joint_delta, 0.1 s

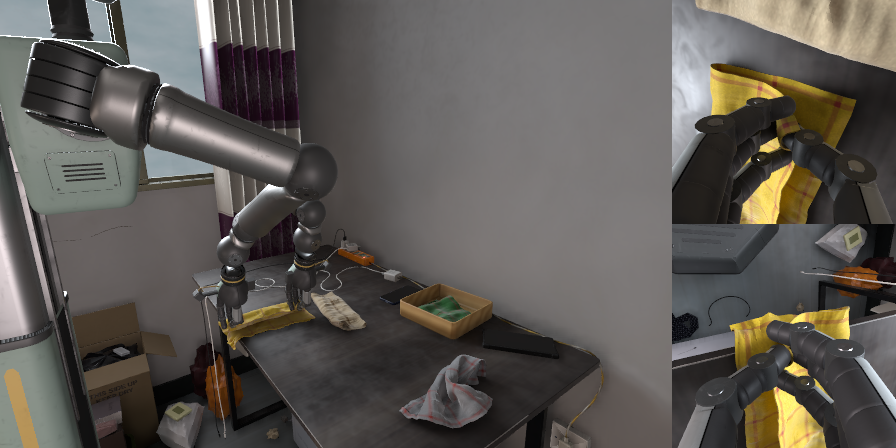R joints 70 10 -122 107 -38 -26 78, 289 74 776, -4 34 -94, -10 93 34, 0, tips 0 -4 146, 23 -3 145, 0 11 150, -23 -3 145. L joints 78 -4 -127 67 -71 -1 -99, 487 86 771, -4 33 -94, 10 -94 -33, 0, tips 0 6 145, 23 -1 145, 0 -10 149, -23 2 144. Torso joints 812. Base. Camera 147 -872 1255, 43 87 -23, 89 -45 -4

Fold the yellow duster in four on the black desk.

R489516490491523506471500t500511495i500500500m500485495r500501500 L485478493468501501497500t500491496i500500500m500513496 B500500500
